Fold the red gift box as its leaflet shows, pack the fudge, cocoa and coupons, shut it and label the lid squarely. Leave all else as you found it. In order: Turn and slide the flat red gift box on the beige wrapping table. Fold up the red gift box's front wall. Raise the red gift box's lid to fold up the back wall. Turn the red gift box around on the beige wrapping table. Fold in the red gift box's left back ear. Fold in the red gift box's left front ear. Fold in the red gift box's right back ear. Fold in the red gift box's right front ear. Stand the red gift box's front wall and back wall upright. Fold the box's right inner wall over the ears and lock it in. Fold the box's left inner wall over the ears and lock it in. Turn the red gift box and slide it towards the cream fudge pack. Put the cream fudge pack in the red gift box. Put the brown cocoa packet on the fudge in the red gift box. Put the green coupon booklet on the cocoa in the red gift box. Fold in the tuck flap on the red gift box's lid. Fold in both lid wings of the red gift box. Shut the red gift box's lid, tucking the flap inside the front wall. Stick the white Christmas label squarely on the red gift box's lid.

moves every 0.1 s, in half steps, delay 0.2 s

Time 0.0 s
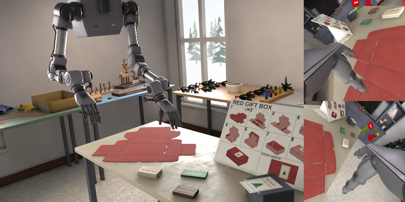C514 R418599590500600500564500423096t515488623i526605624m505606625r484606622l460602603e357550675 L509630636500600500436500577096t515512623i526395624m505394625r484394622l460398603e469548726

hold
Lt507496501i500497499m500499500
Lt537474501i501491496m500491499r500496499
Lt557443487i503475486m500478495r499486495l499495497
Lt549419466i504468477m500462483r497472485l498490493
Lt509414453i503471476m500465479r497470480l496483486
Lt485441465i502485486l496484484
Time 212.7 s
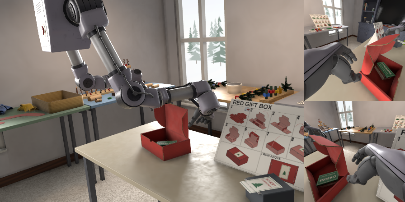C514 R537609580446573541557496582045t515517624i523577625m505577625r489540566l473537559e477557516 L499609652505573432400505498044t515482624i523424626m505424625r489460566l473462559e409559640

R465500553501500496500 L524500440501500496500
R464502533504500487500 L510500454506500487500
R465504509511500478500 L488504467511500478500
R465506493516500472500 L474506475514500472500
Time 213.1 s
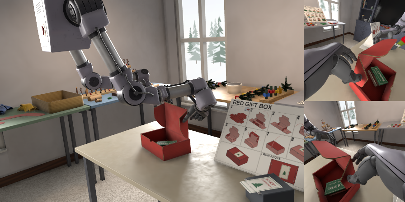C514 R531608591444572540556497583046t515516624i523577625m505577625r489540566l473537559e471559523 L505608641503572431400504500046t515484625i523423626m505423626r489460566l473462560e413560631

R463510481518500467500 L465510479518500467500
R463512481519500465500 L463512481519500465500
R465514481519500465500 L463516481519500465500
R467518482520500467500t501501500 L467518482518500465500t500499499
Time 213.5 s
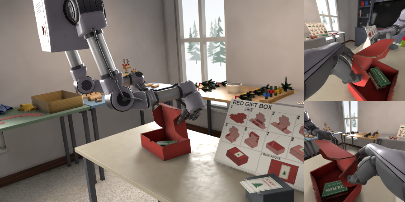C514 R524610590460578549552476582046t515516624i523577625m505577625r489540566l473537559e458562515 L500610636518577439403525502046t515484625i523423626m505423626r489460566l473462560e400563624

R467522482519500465500i500499500 L467522482518500465500i500501499
R467524482519500465500 L467522482518498465500
R476518487515502476500i500498500 L476518487513498474500
Li500502500
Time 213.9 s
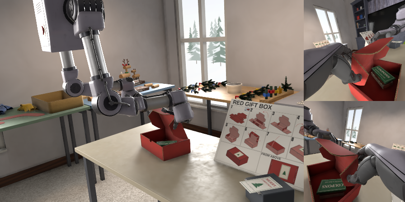C514 R519613587480578559543453577046t515517624i523578626m505577625r489540566l473537559e449562507 L494613633538578450412548507046t515483624i523422625m505423626r489460566l473462560e388564621

R500502500502500498500 L500502500
hold
Ri500498500 Li500502500
Lt501499501
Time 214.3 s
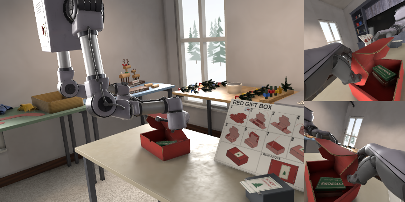C514 R517615586486576563539446574046t515517624i523578626m505577625r489540566l473537559e448562505 L493615632545576453416554508045t515483624i523422625m505423626r489460566l473462560e386564621

Ri500497499 Li500503500
R489508495505500491500 L491508495505502491500
R478518489511500480500 L480516489511502478500
R472524486515500474500 L474524483514500472500
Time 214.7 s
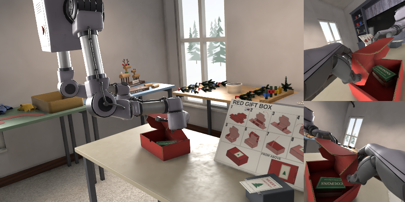C514 R517615586487576563539445574046t515517624i523577625m505577625r489540566l473537559e448562505 L492615632545576453417555509045t515483625i523423625m505423626r489460566l473462560e386564621

R474528485516500472500 L474528485516500472500
R480528489516500472500 L480528489514500472500
R483528490516500472500i500497500 L483528490514500472500
R487520494511500478500 L487520494511500478500
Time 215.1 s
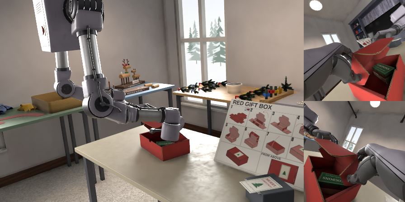C514 R512620583503569572525430566045t515517624i523577625m505577625r489540566l473537559e446561501 L488620629561569462431570517045t515483625i523424625m505423626r489460566l473462560e381563622

R495508497 L494508497
Ri500498500
hold
hold
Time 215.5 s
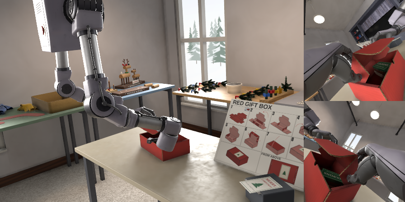C514 R510622583509565576518424563045t515516624i523577625m505577625r489540566l473537559e448561501 L486622628568565465438576520045t515483625i523424625m505423626r489460566l473462560e381563624

R510494486497500505500i500499500m500501500 L495502495512494511500t500499499
R515488474493502509500t500497500i500503501m500505500 L493504491521490517500i500501500
R493478465493510505500t500492499i501508500m500507500 L492504489518490516500
R463468467492520497500t500493500m500506500 L493502495512494511500t500501500
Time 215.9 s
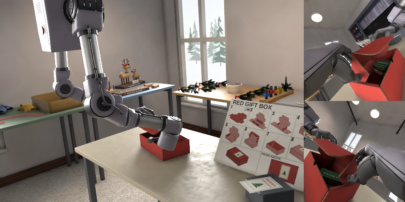C514 R512621580508567574521426564047t515516624i523577625m505578625r489540566l473537559e448561499 L485623628565571472433570523044t515482624i523423625m505423626r489460566l473462560e378563619

R437460468491528491500 L494502499507496505500
R426458474492532487500
R425466498494528489500 Li500504500
R431478529497518492500
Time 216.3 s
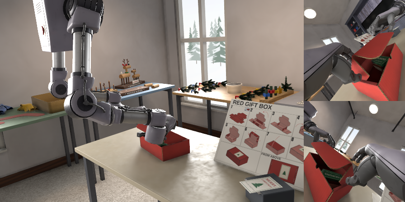C514 R502614573524571566529430565060t515509624i524584625m505584625r489540566l473537559e428555487 L485623627562575478429566524045t515483624i523422626m505423626r489460566l473462560e376562614

R442490564499510496500 Li500504499
R450500579500504498500
R468502559
R487502524
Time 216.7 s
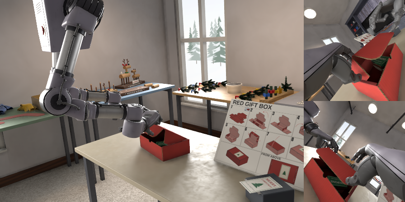C514 R489611584533571563533429563060t515509624i524584625m505584625r489540566l473537559e408554501 L485623627562575478429566524045t515483624i523423625m505423626r489460566l473462560e376562614

Li500504500
R500500498
hold
hold
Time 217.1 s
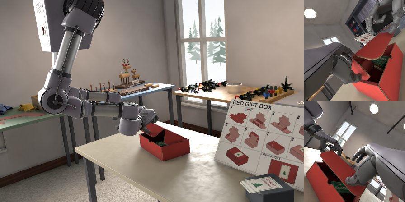C514 R488611587532571563532429563060t515509624i524584625m505584625r489540566l473537559e406554504 L485623628562575479429566524045t515483624i523424625m505423626r489460566l473462560e376562614

R500500498
R500500498
hold
R500500498
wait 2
R514514516500498500500 L495502497
R529528532 L493502493500498500500i500502500
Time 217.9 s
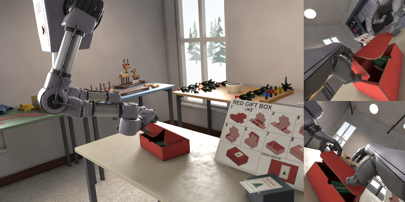C514 R488611586532571563532429563060t515509624i524584625m505584625r489540566l473537559e406554504 L485623628562575478429566524045t515483624i523424625m505423626r489460566l473462560e376562614

R537530535500498500500
R536528525 L497500496500500502500
R526530515 L496506499503506506500
R515534508t499502500 L494512499503512510500i500501500
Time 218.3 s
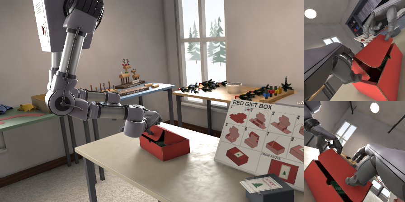C514 R493616592531571563532430563061t515508624i524584625m505584625r489540566l473537559e415558510 L484623627562575479429566524044t515483624i523424625m505423626r489460566l473462560e375562613

R505540503 L492520499506518513500
R500538500 L492522499506520515500i500501500
R498524498 L494516501506512511500i500501500
R500508500t499503500 L496506501503504506500
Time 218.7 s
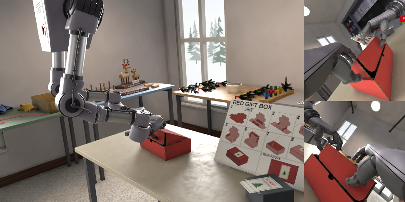C514 R496624593531571563532430564061t515508624i524584625m505584625r489540566l473537559e421560511 L482627626554580476427559533045t515483624i523424625m505423626r489460566l473462560e378563615

hold
hold
R484482486500494500500t499500500 L497504496500496500500
R470462470498488500500 L497506494500492502500i500504500
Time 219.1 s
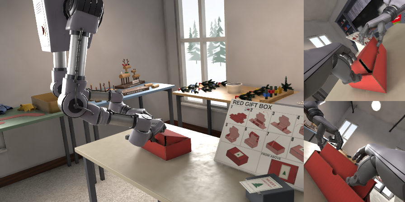C514 R496626593531571563532430564059t515510624i524584625m505584625r489540566l473537559e421560510 L481628626550583475426556536046t515483624i523421626m505423626r489460566l473462560e379563615

R473454451494490501500 L495510495503496506500
R488456443492494503500t501500500 L497516496505506509500i500504499
R497464450490498503500 L500520500508514513500i500504499
R501472460492500503500t501499500 L500524500508516515500
